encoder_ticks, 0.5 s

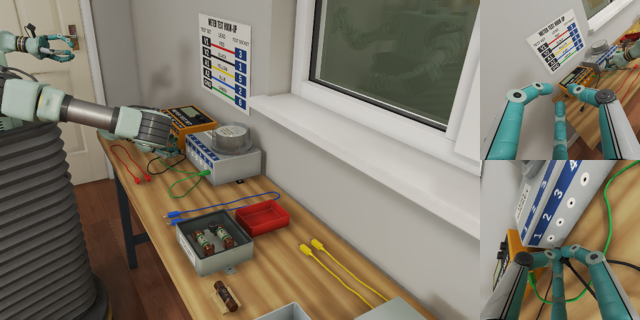R joints 69 44 -103 126 49 -120 -29, 529 -246 810, 78 -28 -55, -52 19 -83, 4, tips 0 -6 143, 10 3 145, -13 3 146. L joints 12 66 11 136 -101 48 -104, 442 234 1106, 67 -73 -14, -74 -67 0, 28, tips 0 22 147, 19 -11 146, -19 -11 146. Torso joints 299. Base. Camera -245 -1243 1397, 67 59 -45, 66 -75 0
2831,2543,879,3483,2601,678,1718,4,0,-6,143,10,3,145,-13,3,146,2183,2800,2178,3598,901,2598,860,28,0,22,147,19,-11,146,-19,-11,146,299,0,0,2048

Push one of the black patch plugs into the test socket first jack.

2829,2519,894,3445,2650,620,1772,5,0,1,138,-15,-5,129,14,-3,129,2184,2800,2177,3598,901,2598,861,28,0,22,147,20,-11,147,-19,-11,147,299,0,0,2048
